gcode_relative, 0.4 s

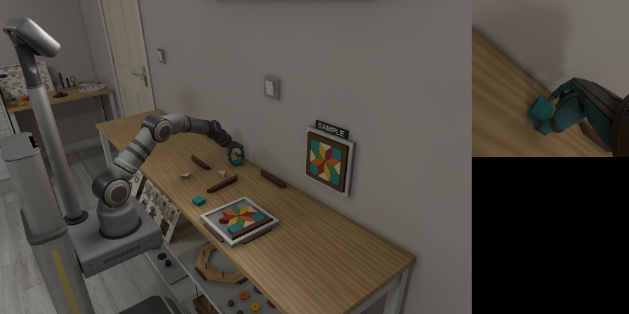R 662 122 26, 3 -2 -100, 98 -18 3, 30, tips 13 9 104, 13 67 105, 6 37 62. Base. Camera -152 -1101 764, 50 75 -44, 82 -57 -5

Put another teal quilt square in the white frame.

G91 G1 X0.1 Y0.0 Z-3.0 A0.0 B0.0 C0.0 S8.4
M100 (thumb) 0.0 7.5 -0.9
M100 (index) -0.1 -7.4 -0.8
M100 (middle) 0.0 0.0 -2.6
